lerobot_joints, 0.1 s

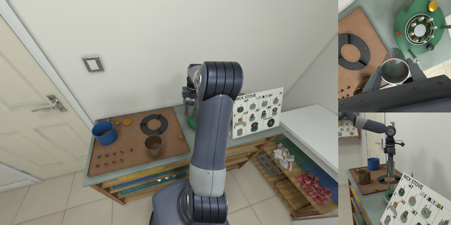R joints 18 37 70 0 74 -4, 543 -154 233, -1 1 -100, -23 -97 0, 59. Torso joints 519. Base. Head -16 45. Camera 20 131 747, 68 -19 -71, -27 -96 0
{"j1.pos": 17.8, "j2.pos": 37.1, "j3.pos": 69.7, "j4.pos": 0.1, "j5.pos": 73.9, "j6.pos": -4.3, "grip.pos": 53, "t1.pos": 519.4, "forward.pos": 0.0, "left.pos": 0.0, "turn_left.pos": 0.0, "pan.pos": -15.7, "tilt.pos": 45.3}

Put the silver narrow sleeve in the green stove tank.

{"j1.pos": 22.7, "j2.pos": 41.5, "j3.pos": 63.6, "j4.pos": -0.5, "j5.pos": 75.3, "j6.pos": -15.1, "grip.pos": 45, "t1.pos": 519.4, "forward.pos": -0.1, "left.pos": -0.2, "turn_left.pos": 0.0, "pan.pos": -15.7, "tilt.pos": 45.3}
